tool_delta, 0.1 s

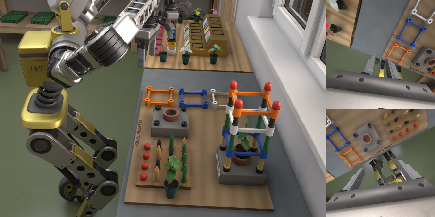R -44 505 1069, -3 100 1, -31 0 -95, 96. L 48 577 1481, 0 100 0, 14 0 -99, 30. Base. Camera 854, 1 56 83, 100 -3 0

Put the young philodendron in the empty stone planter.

R513523509501497518494 L515533535499500500500 B500500500
